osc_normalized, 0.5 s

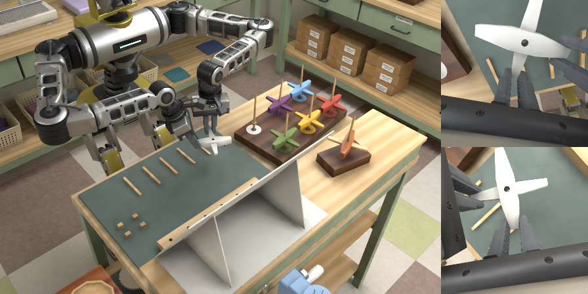R 416 23 107, 19 37 -91, 89 -45 0, 16. L 394 94 106, -1 -1 -100, -46 -89 1, 11. Base. Camera 1229 -530 964, -58 46 -67, 62 78 0

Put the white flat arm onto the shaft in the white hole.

[-0.041, -0.071, 0.094, 0.000, 0.000, 0.000, 0.47, 0.000, 0.000, 0.000, 0.000, 0.000, 0.000, 0.99, 0.000, 0.000, 0.000]
